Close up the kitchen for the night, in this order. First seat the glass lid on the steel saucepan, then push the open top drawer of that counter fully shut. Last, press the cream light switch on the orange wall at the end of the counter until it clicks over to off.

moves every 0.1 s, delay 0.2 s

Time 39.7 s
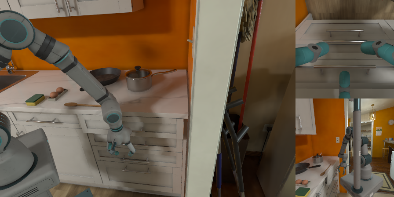C529 R454671422503598519422491562063t500459678i537521679m464521679e398512388

R501500513
R501500510m501500500
R501500507
R502500505m499502500
hold
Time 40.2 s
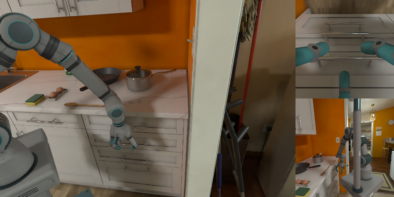C529 R456671430503598520422490562062t500459678i537521679m465519679e399514392

Rm494504501
hold
R501498502m493505501
R500492494m492505501
R499483486m492505501
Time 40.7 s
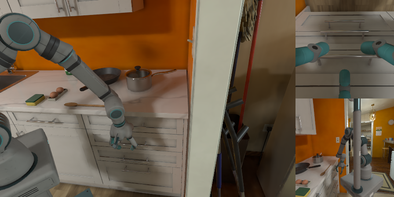C529 R456671431503597522422489562060t500459678i537521679m468518678e399514391

R500470483497498498500m498501500
R505457487496497495500m502499500
R508451492495497494500m503498500
R509449497494497493500
R511449500493497493500
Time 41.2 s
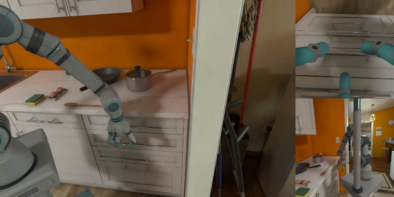C529 R457658425507598519420494560065t500459678i537521679m461523679e391506383

R513449502494496492500
R515450505494496492500
R516451506493496492500
R519452507493496491500
R521453509494496491500
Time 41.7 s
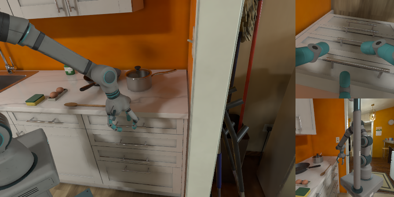C529 R464630425520597510417512554064t500459678i537521679m464521679e375498373

R522454510494496491500
R523455512493496491500
R524457512493496491500
R525458512494495491500
R526457513494495490500
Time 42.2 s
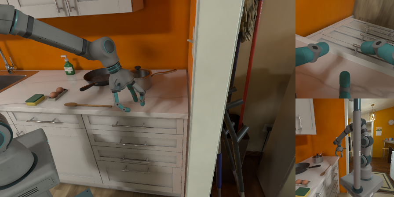C529 R476603430536593500417532545064t500459678i537521679m464521679e371496370

R525457513493496490500
R525457513494496490500
R525457512494495490500
R525457512494495490500
R525457513494496490500
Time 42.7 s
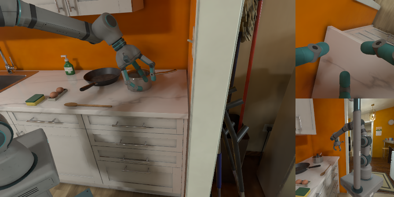C529 R492576437554584492421553531064t500459678i537521679m464521679e374497374

R526458512493496490500
R527459512494495490500
R528459511494496491500
R531462510494496491500
R535469506496496492500
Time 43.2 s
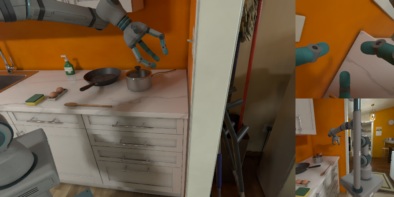C529 R507552444569572488430570517064t500459678i537521679m464521679e380498381

R538477502497497494500
R533489499
R524497498
R513499498
R504500499
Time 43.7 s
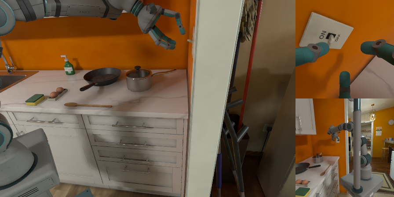C529 R526539446575564487436576509064t500459678i537521679m464521679e390503388

R500500500500500499500
hold
hold
R499505498501500500500
R498510497
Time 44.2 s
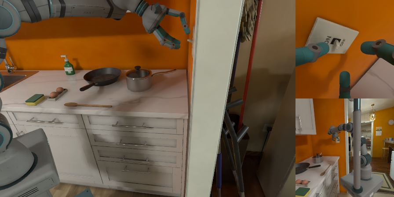C529 R528539446576564487437577509064t500459678i537521679m464521679e390503388

R499512497501499500500
R500513499
R500513500
R500512500
Rt500499501
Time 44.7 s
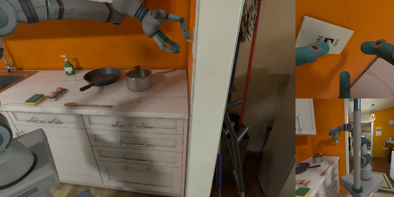C529 R528544445576564489437577509064t500459678i537521679m464521679e389502386

hold
R500499500
hold
R498499500
R489497501
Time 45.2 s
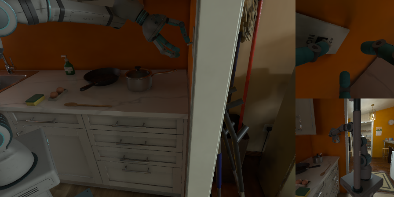C529 R528548445576564489437577510064t500458679i537521679m464521679e389502386

R478495503
R466494506
R457494507
R454495507
R455497507
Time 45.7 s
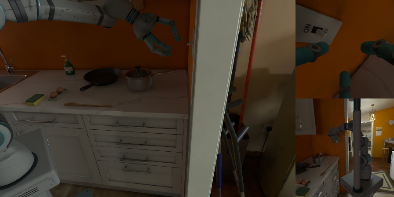C529 R516546447576564489437577509064t500458679i537521679m464521679e383500383

R463498506
R473498504
R486499502
hold
R500500500
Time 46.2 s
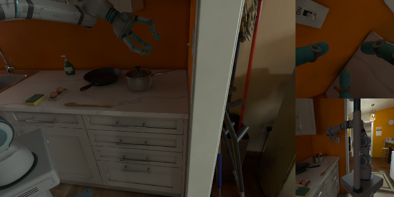C529 R496544450577563489437577509064t500458679i537521679m464521679e372496375

hold
hold
hold
hold
hold
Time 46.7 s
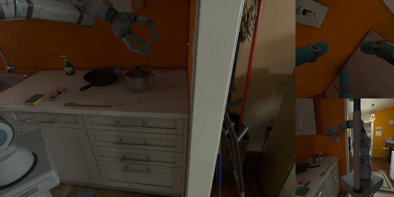C529 R496544450576564489437577509064t500458679i537521679m464521679e372496375

hold
hold
hold
hold
hold
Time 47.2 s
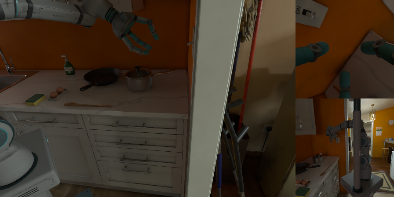C529 R496544450576564489437577509064t500458679i537521679m464521679e372496375

done
